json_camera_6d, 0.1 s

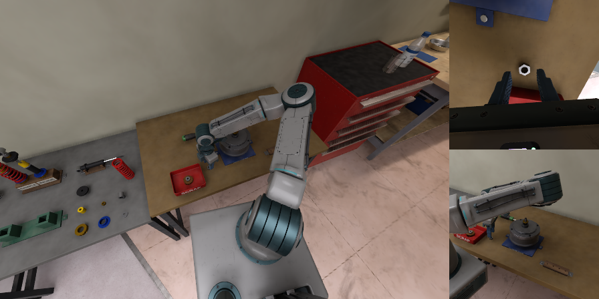R -79 71 867, -1 58 82, 61 65 -46, 38. Base. Head -12 55. Camera 797, 0 -57 -82
{"arm": {"position": [-0.079, 0.071, 0.867], "rotation": [0.796, -0.490, 0.355, 0.605, 0.652, -0.457], "gripper": 0.038}, "base": [0.000, 0.000, 0.000], "head": [-0.217, 0.968]}

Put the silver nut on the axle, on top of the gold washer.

{"arm": {"position": [-0.080, 0.084, 0.884], "rotation": [0.791, -0.496, 0.357, 0.611, 0.648, -0.454], "gripper": 0.038}, "base": [0.000, 0.000, 0.000], "head": [-0.216, 0.968]}
